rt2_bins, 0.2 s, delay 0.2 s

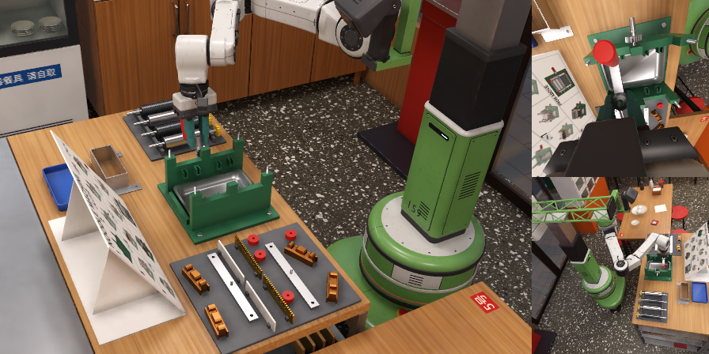R 741 -60 1024, 0 14 -99, -100 0 0, 24. Base. Camera 1268 1172 1953, -40 -68 -61, -88 47 6

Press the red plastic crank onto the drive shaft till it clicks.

0 121 95 134 192 128 126 255 128 128 128
